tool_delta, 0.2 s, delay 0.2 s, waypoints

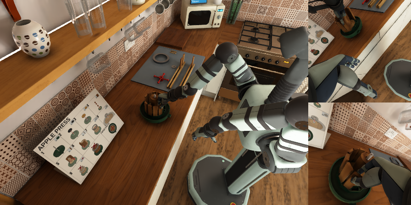R 28 808 685, -26 95 -16, -52 0 85, 2, tips 14 26 105, 15 44 106, 6 38 53, -9 36 47. L 255 781 442, 39 92 -7, 78 -37 -51, 81, tips 13 10 103, 18 -89 104, 3 -89 105, -11 -90 102. Base. Camera 941, -1 75 66, 100 1 0

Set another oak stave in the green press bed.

R500500500500500500498t500499500i500501500m500500500r500500500 L500500501501500500500 B500500500
